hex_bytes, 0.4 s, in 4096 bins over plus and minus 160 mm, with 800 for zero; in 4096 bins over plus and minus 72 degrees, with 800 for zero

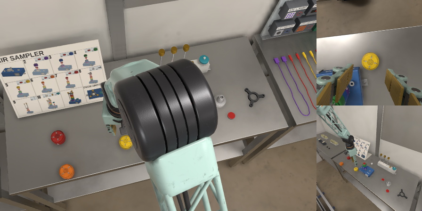R -71 1131 411, 1 100 1, -100 1 0, 72. Base. Camera 2151, 5 91 42, 100 -5 0

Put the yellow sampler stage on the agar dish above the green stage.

827820B5A7FF7FF81496B800800800
